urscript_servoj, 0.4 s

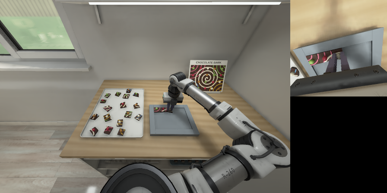R joints 84 91 -83 109 -86 96 -146, 651 -235 45, 0 0 -100, -16 -99 0, 13. Torso joints 595. Base. Head -8 42. Camera 253 -12 534, 74 -10 -67, -14 -99 0
servoj([1.4686, 1.5961, -1.4522, 1.9006, -1.5078, 1.6741, -2.5419])
rq_move(225)
set_torso([0.595])
set_base([0.000, 0.000, 0.0000])
set_head([-0.1416, 0.7330])

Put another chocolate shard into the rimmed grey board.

servoj([1.4685, 1.5951, -1.4538, 1.9006, -1.5091, 1.6730, -2.5418])
rq_move(197)
